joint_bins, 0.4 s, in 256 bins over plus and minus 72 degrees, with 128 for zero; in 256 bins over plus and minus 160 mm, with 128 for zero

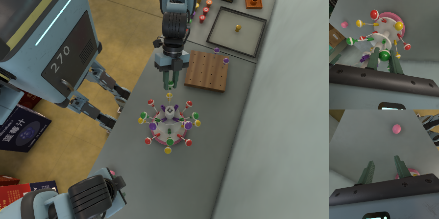R joints 109 67 -99 115 90 -85 -8, 409 -344 1007, -1 0 -100, -82 57 0, 50. L joints 97 41 -91 116 82 -53 33, 436 45 1015, 16 -54 -83, 71 65 -29, 25. Torso joints 492. Base. Camera 532 -232 1609, -13 29 -95, 93 37 -1

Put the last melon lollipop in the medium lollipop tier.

128 128 128 128 128 128 128 117 128 127 128 128 127 128 129 47 128 128 128 128
